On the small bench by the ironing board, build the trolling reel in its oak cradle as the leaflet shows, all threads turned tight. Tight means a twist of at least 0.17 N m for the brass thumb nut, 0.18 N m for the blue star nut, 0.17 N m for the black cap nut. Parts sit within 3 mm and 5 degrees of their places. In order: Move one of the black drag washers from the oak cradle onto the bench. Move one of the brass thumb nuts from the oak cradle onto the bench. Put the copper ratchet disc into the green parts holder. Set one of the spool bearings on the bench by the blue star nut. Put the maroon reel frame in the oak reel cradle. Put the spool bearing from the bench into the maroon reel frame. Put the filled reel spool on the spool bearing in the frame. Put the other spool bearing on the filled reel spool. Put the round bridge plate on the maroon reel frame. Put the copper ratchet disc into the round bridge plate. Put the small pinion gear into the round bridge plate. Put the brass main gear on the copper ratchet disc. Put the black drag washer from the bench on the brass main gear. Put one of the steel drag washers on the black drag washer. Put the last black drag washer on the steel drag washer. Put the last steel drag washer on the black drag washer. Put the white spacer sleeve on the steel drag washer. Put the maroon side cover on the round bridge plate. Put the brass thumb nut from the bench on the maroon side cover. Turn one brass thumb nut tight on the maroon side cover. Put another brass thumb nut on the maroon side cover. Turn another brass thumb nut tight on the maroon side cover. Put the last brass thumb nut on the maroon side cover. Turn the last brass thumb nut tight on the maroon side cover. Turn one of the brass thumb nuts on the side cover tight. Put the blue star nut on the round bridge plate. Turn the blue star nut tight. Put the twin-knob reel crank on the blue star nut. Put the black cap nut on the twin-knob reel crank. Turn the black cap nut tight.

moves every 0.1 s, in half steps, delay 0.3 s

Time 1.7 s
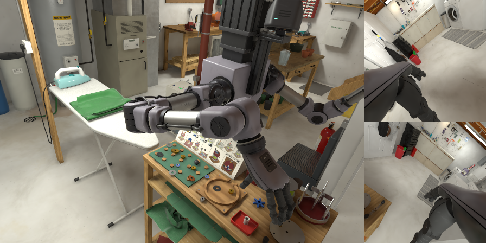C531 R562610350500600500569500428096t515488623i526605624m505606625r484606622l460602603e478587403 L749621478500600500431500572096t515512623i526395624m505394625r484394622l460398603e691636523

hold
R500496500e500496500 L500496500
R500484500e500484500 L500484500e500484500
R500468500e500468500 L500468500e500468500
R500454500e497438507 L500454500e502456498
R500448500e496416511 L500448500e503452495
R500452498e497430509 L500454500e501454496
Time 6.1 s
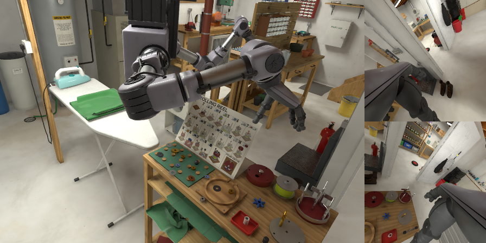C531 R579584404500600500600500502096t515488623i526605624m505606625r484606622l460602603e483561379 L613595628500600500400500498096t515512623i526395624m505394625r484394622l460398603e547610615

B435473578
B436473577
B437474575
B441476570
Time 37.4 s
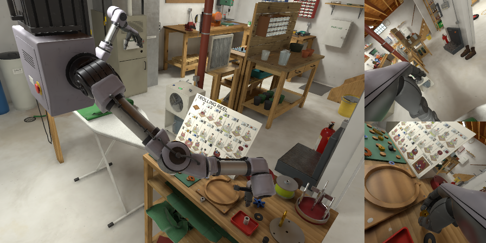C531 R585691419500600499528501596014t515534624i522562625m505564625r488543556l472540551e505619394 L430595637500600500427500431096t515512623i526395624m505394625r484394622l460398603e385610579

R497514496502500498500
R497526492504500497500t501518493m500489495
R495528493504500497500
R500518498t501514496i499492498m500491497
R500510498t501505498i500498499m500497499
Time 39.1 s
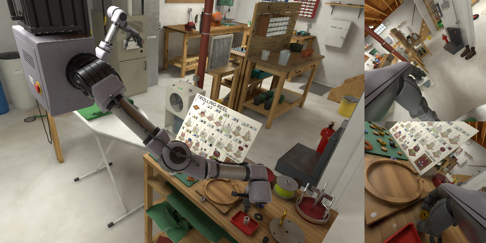C531 R585697418502600501528498596030t515525624i522569625m505571625r489540562l473538556e505619396 L430595637500600500427500431096t515512623i526395624m505394625r484394622l460398603e385610579

hold
R500498500
R500480500
R498460502t500501500i500499500m500499500
R484448513499506504500t500504500i500496500m500496500
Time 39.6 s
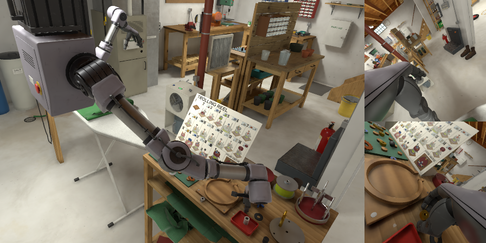C531 R585697418501600501528498596030t515524624i522569625m505569625r489540566l473538559e505619396 L430595637500600500427500431096t515512623i526395624m505394625r484394622l460398603e385610579

R461452531498512511500m500496500
R435468548496518515500t500501500i500499500m500499500
R423480560495522519500t501505499i500498499m500498499
R418488565495524521500t500499500i500499500m500499500
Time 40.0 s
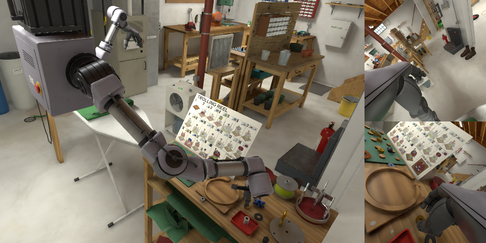C531 R583689420500600500531500595026t515526624i522567625m505567625r489540566l473538559e502618388 L430595637500600500427500431096t515512623i526395624m505394625r484394622l460398603e385609579

R420488566495526519500t500501500i500499500m500499500
R419490562495524519500t500507498i500497499m500497499r500500498l500500499
R419490562495524521500t501515496i499493498m500493497r500500497l500500497
R419490562494526521500t501515495i499493498
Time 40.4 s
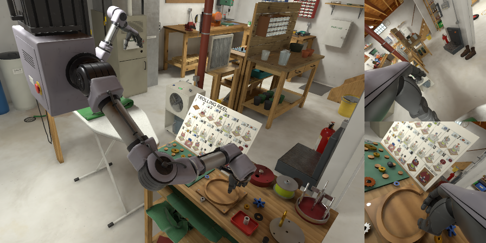C531 R566684432487599497545509589021t515529624i522565625m505565625r489540566l473538559e494617376 L430595637500600500427500431096t515512623i526395624m505394625r484394622l460398603e385610579

R421490560493526519500t500494502i500504501m500503501r500500502l500500501
R423492560495524519500i500505502m500505503
R428494555495522519500
R446504542496516515500i500501501
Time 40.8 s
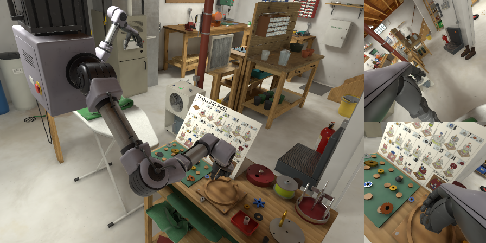C531 R549682445473596496559520579002t516542620i522559623m505559622r489540563l473538556e488621374 L430595637500600500427500431096t515512623i526395624m505394625r484394622l460398603e385610579

R470516523497508509500
R490514510
hold
R500500500500500500500
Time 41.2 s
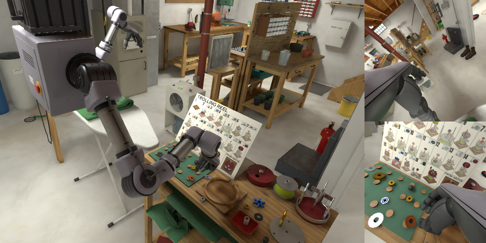C531 R535682454462592498566529569020t515529624i522565625m505565625r489540566l473538559e481631379 L430595637500600500427500431096t515512623i526395624m505394625r484394622l460398603e385610579

hold
hold
hold
hold
R492516499
